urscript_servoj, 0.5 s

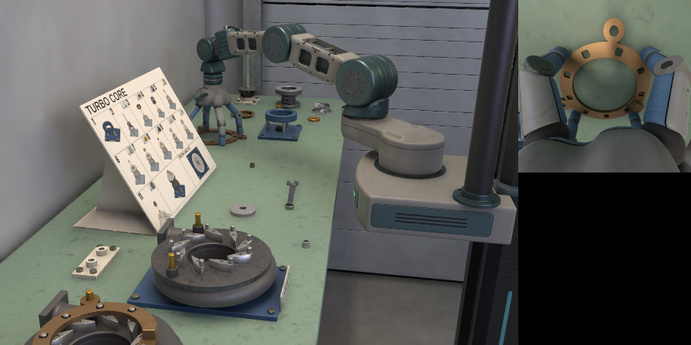R joints 48 -16 69 37 0 73 26, 626 -418 14, 0 0 -100, 53 -85 0, 152, tips 0 -85 157, 85 0 157, 0 86 157, -86 0 156. Torso joints 573. Base. Camera 160 1299 555, 17 -92 -35, -98 -19 1
servoj([0.8462, -0.2724, 1.2093, 0.6543, -0.0059, 1.2766, 0.4460])
rq_move(14)
set_thumb([0.000, -0.085, 0.157])
set_index([0.085, 0.000, 0.157])
set_middle([0.000, 0.086, 0.157])
set_ring([-0.086, 0.000, 0.156])
set_torso([0.573])
set_base([0.000, 0.000, 0.0000])

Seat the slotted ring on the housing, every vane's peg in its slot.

servoj([0.8476, -0.2744, 1.1980, 0.6606, -0.0044, 1.2804, 0.4448])
rq_move(40)
set_thumb([0.000, -0.070, 0.160])
set_index([0.067, 0.000, 0.161])
set_middle([0.000, 0.066, 0.161])
set_ring([-0.066, 0.000, 0.161])
set_base([0.000, 0.000, -0.0001])
